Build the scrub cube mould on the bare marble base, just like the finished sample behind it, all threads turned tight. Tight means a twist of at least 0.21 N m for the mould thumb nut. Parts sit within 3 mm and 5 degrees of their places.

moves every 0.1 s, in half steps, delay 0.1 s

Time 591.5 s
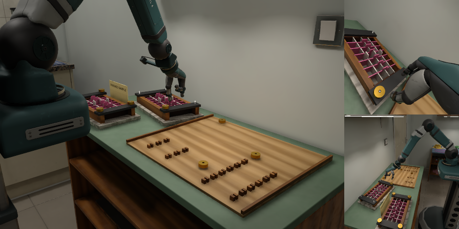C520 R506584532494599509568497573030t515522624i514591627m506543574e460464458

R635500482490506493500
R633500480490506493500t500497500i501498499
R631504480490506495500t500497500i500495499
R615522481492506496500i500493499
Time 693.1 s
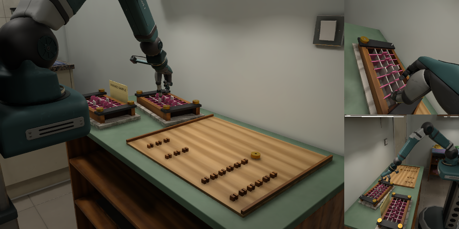C520 R492584544498600505552496586022t515522624i515574627m506543574e454466464

R587500387498524500500
R587500387498524500500
R585500387498524500500
R585500387498526500500
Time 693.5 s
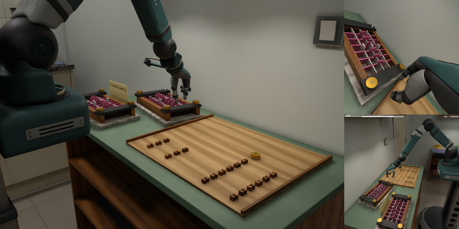C520 R509583521499600505566497575022t515522624i515574627m506543574e461461454

R587500387496526500500
R587500387496524500500
R585500387496524500500
R585500387496526500500
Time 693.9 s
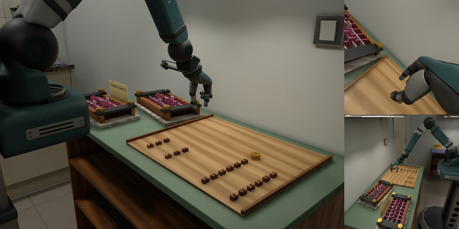C520 R526583499500600503578498562022t515522624i515574627m506543574e468459444

R587500385496526500500
R585500385496526500500
R585500385496524498500
R585498385496524498500
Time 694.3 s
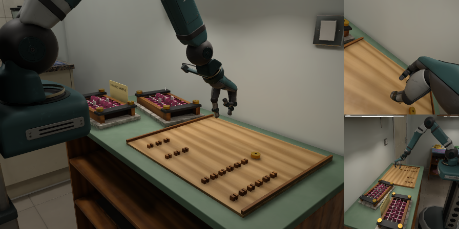C520 R543583476500600501588499547022t515522624i515574627m506543574e474459434

R583502387498524500500
R572522400498522500500
R561542418498518500500
R539552448
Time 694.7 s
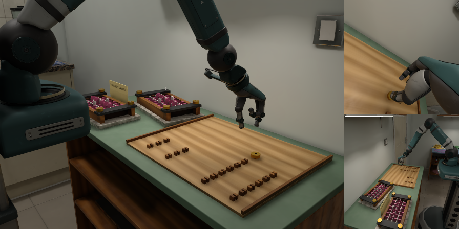C520 R557587457500600500595500532022t515522624i515574627m506543574e483463427

R518546473498504500500
R505528490
hold
hold
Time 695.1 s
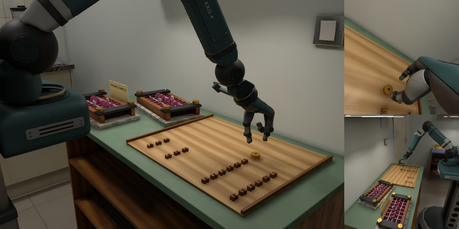C520 R559594453500600499595501531022t515522624i515574627m506543574e487468427

hold
R500518500
R500538502502500498500
R500552504
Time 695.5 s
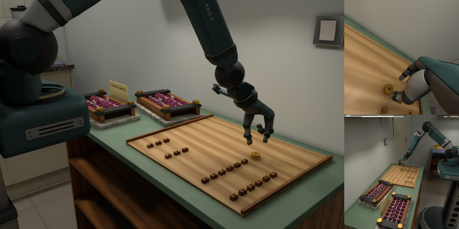C520 R559597453500600500595500531022t515522624i515574627m506543574e489470427

R500550504
R498542502
R498528500
R500514500
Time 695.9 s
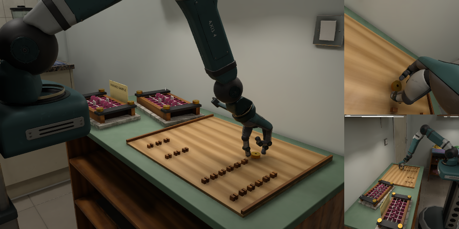C520 R559606454500600500595500531022t515522624i515574627m506543574e492476429

hold
hold
Rt500505500i500490500
hold
Ri500489500
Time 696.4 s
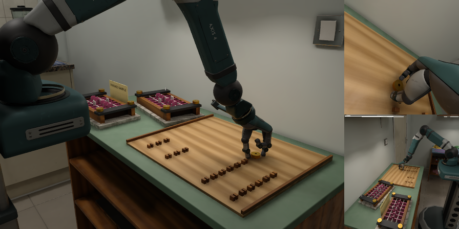C520 R559606454501600500595499531018t515524624i514570627m506543574e493477429

Rt500504500i501489500
Rt500504500i500494499
Rt500503499i501490497
Rt501508498i502486496m500500497
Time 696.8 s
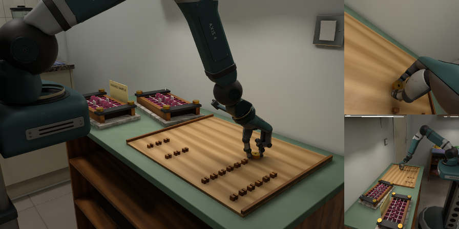C520 R559606454501600500595499531012t515525625i515562628m506543574e493477429

Rt501514496i502486494
Rt502517496i502489495m500500497
Rt502515497m500500497
Rm500500497
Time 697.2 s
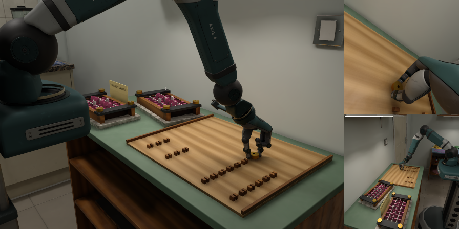C520 R559607454501600500595499531012t515524624i515560626m506544571e493477429

hold
Rm500500497
R500498500
R500480500
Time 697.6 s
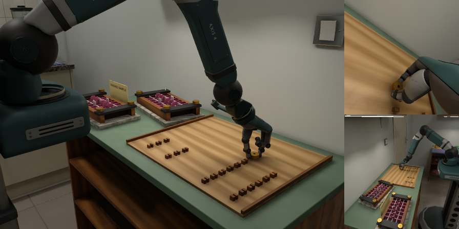C520 R559607454501600500595499531012t515524624i515560626m506544567e493477429

R500458500m500500497
R500430498
R500412498
R500400500m500501498
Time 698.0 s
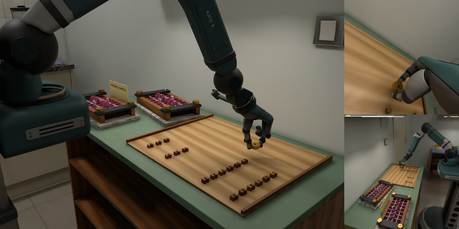C520 R559594454501600500595499531012t515524624i515560626m506544564e487468427

R500398500
R500398500
R500400500
R492400502
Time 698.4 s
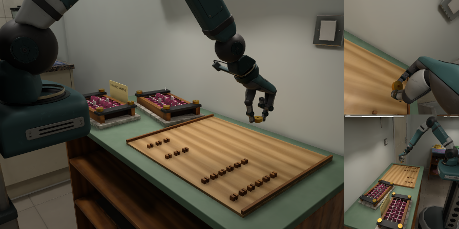C520 R559572454501600500595499531013t515524624i515560626m506545563e475456423

R480404507500498500500
R443426515498492500500
R408454524498488502500
R386478531498484502500
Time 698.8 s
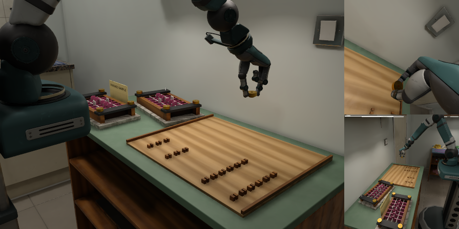C520 R548557456501600500594499535013t515524624i515560626m506545563e461446420

R380492535500482500500
R384500533500484500500
R396502530502486502500
R420502523502488502500
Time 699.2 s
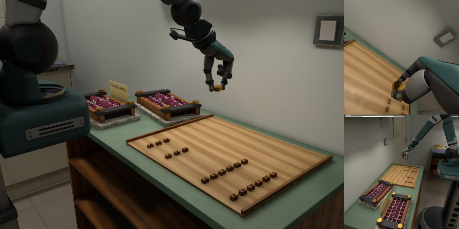C520 R525556462502600500589499546013t515524624i515560626m506545563e446440418

R445502519500492502500
R473502512500496502500
R492500507
R498500504500500502500
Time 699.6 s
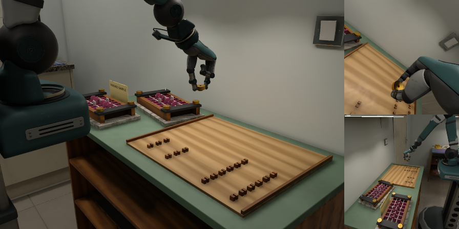C520 R518556464501600500587499549013t515524624i515560626m506545563e443439417

Rt503514497i502488496
B499500500
B493500500
B481500499
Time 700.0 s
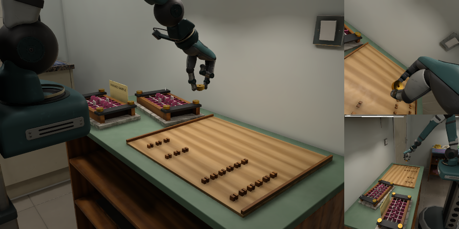C520 R518556464500600500587500549013t517525625i515561626m506545563e442439417

B466500499
B454500499
B444500500
B439500500
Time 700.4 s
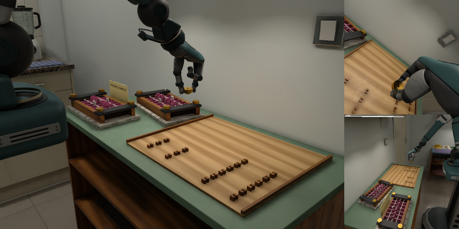C520 R504556452500600500587500549013t517525625i515561626m506545563e429439405

B436500500
B438500499
Rt500513497 B443500499
B451500499
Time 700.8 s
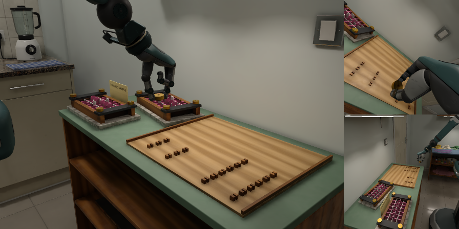C520 R484556435500600500587500549013t517525625i515561626m506545563e409439389

B463500500
B476500500
B490500501
B499500508
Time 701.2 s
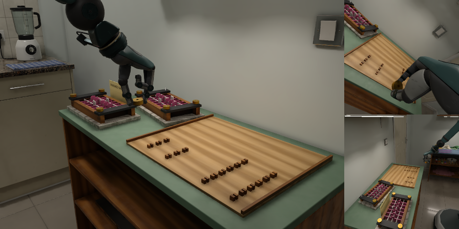C520 R476556428500600501587499549013t516525624i515561626m506545563e400439381

B502500521
R500500502 B501500536
B500500548
R498498500 B500500559
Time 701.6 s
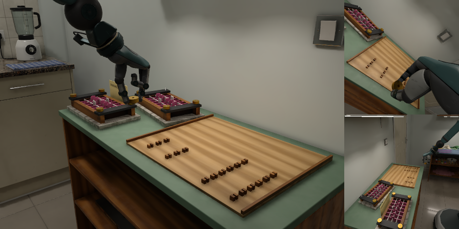C520 R470556438500600500582500557013t516525624i515561626m506545563e399439384

B500500568
R498500502 B500500575
B500500577
B500500579
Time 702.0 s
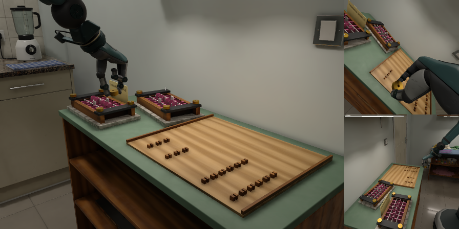C520 R451556457500600500569500573013t516525624i515561626m506545563e393439390

B500500576
B500500572
B500500564
B500500553
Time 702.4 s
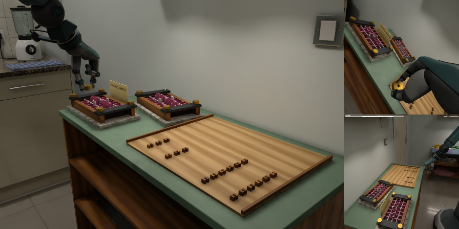C520 R432556471500600500554500584013t516525624i515561626m506545563e388439393

R502500500 B500500541
B500500529
B500500515
R502500498 B504500504
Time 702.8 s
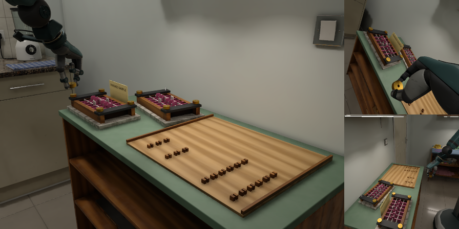C520 R419556477500600500544500590013t516525624i515561626m506545563e384439395

B513500500
R502500502 B526500500
B539500500
B550500500
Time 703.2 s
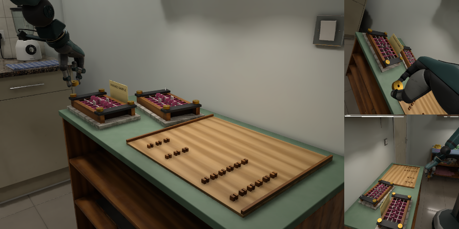C520 R422556486500600501544499590013t516525624i515561626m506545563e386439405

B557500501
B563500502
B566500502
B568500502
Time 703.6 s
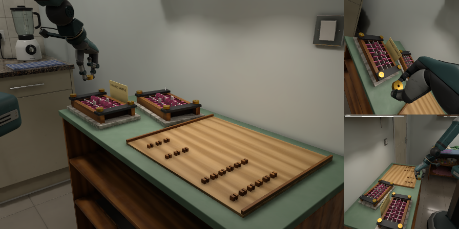C520 R428556511500600500544500590013t516525624i515561626m506545563e393439429

B566500502
B561500502
B554500501
B544500501
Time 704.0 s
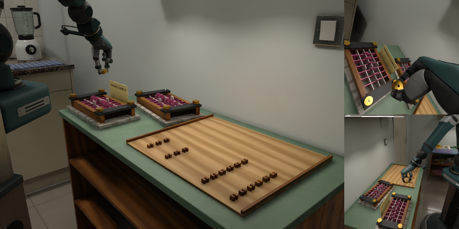C520 R434556536500600500544500590013t516525624i515561626m506545563e399439454

B533500501
B520500501
B509500498
B501500488
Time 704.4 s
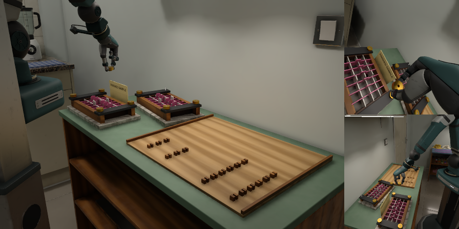C520 R437556546500600500543500590013t516525624i515561626m506545563e402439464

B499500470
B500500452
R502500500 B500500441
R502500500 B500500439
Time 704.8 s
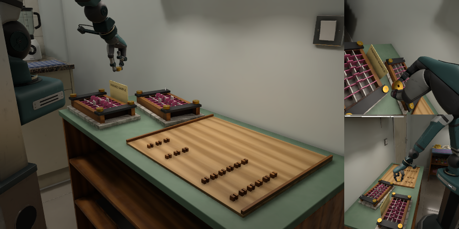C520 R448556540500600500552500585013t516525624i515561626m506545563e404439462

B500500445
B500500459
B500500478
R498500500
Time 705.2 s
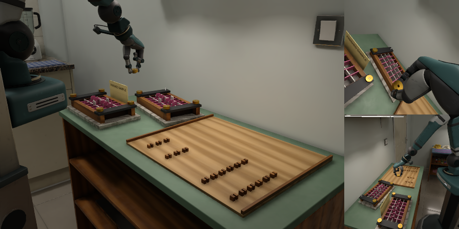C520 R463556530500600500564500577013t516525624i515561626m506545563e410439459

R498500500
hold
hold
hold
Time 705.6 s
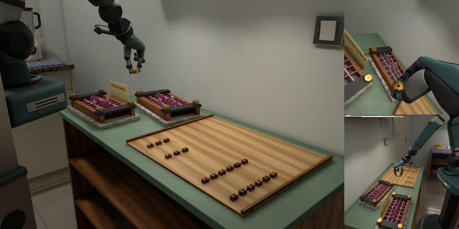C520 R463556530500600500564500577013t516525624i515561626m506545563e410439459

R507506518
R514514539500498500500
R524524568500496500500
R531532590500494500500
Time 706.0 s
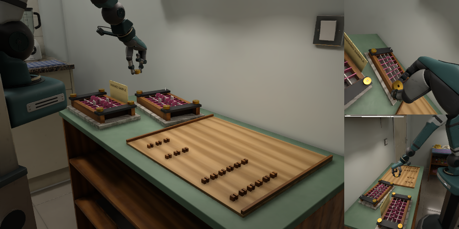C520 R465558536500600500563500578013t516525624i515561626m506545563e412440463

R536538604502494500500
R539540615502494500500
R539540617502494500500
R539540617502494500500
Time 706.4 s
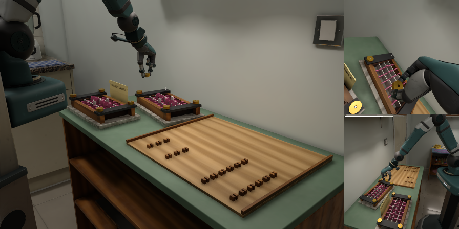C520 R474567561499600500559501581013t516525624i515561626m506545563e424452483

R539540617502494498500
R539540619502492498500
R539542619500492498500t500514496
R539542617500494498500
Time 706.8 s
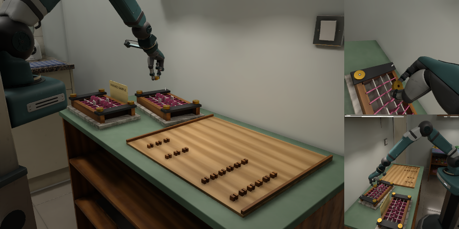C520 R482576585499600499554501584013t516525624i515561626m506545563e432470500

R535538608502494498500
R532532596
R526524572502496498500
R517516547
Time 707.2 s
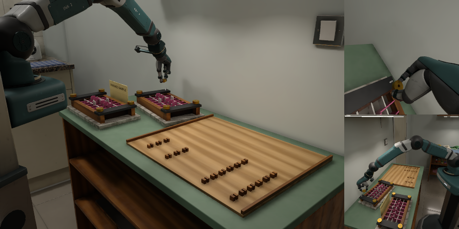C520 R489583604499600499552501586012t515526624i515561626m506545563e436491510

R509506525
hold
hold
R500500500
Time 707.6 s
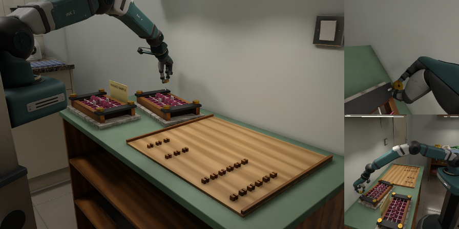C520 R490584607500600500551500586012t515526624i515561626m506545563e437495512

hold
R500504500
R500508500
R500512502
R500512502
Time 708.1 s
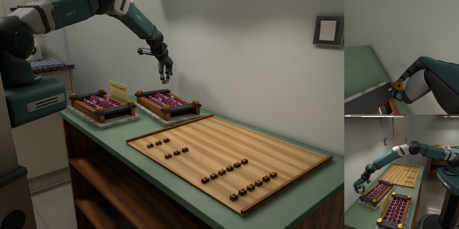C520 R490585608500600500551500586012t515526624i515561626m506545563e437496512

R500512502
R500510500
R500512500
R500512500
